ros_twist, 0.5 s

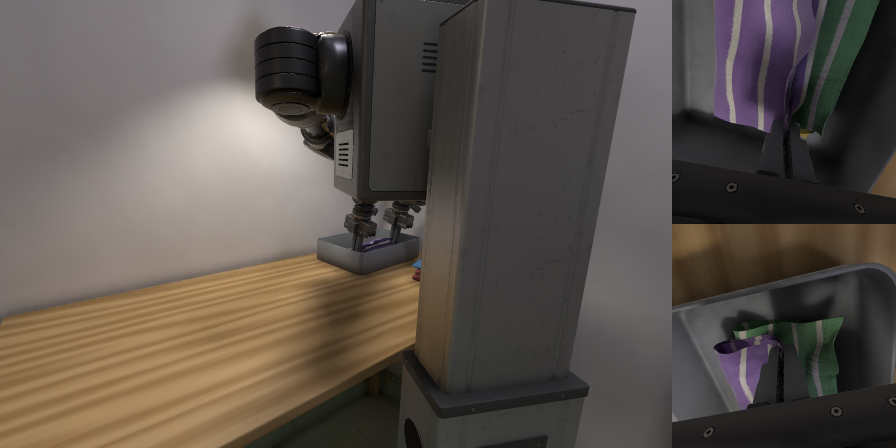R 714 -184 60, 16 10 -98, -84 -50 -19, 3. L 603 -1 60, 16 9 -98, -84 -50 -18, 4. Base. Camera -475 297 391, 96 -20 -21, -20 -98 2

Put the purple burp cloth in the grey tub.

right_twist: {linear: {x: -0.003, y: 0.000, z: -0.001}, angular: {x: -0.01, y: 0.01, z: 0.00}}
right_gripper: {position: 0.000}
left_twist: {linear: {x: -0.001, y: 0.000, z: -0.001}, angular: {x: 0.00, y: 0.01, z: 0.00}}
left_gripper: {position: 0.000}
cmd_vel: {linear: {x: 0.000, y: 0.000}, angular: {z: 0.000}}
